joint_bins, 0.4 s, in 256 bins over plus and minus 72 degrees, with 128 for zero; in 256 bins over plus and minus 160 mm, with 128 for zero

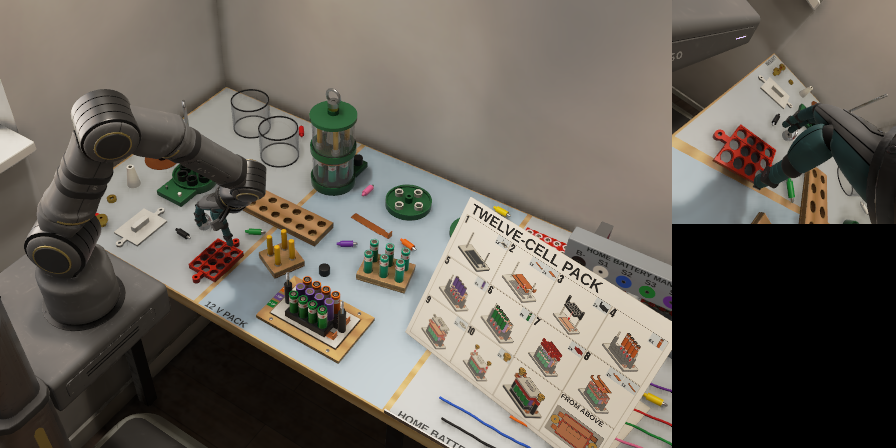R joints 63 20 32 124 28 58 -132, 342 -72 918, 0 0 -100, 14 99 0, 76, tips 13 -5 105, 17 83 105, 4 84 105. Torso joints 566. Base. Camera -459 -913 2029, 60 40 -69, 56 -83 0

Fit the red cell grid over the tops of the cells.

124 144 126 126 119 118 125 238 128 128 128 128 128 128 128 128 128 128 128 128 128
